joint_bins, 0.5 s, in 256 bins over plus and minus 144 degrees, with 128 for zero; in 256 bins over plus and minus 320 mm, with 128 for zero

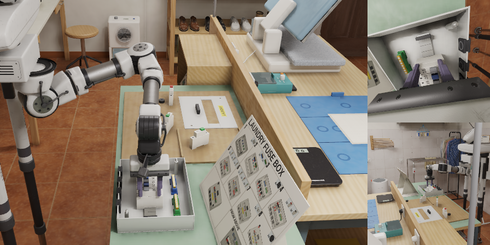R joints -26 104 94 121 81 80 -4, 583 -236 71, 1 0 -100, -100 0 -1, 44. Torso joints 651. Base. Camera 555 -1221 881, 11 86 -50, 99 -10 4

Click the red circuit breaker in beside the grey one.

128 128 128 128 128 128 128 128 128 128 128 128
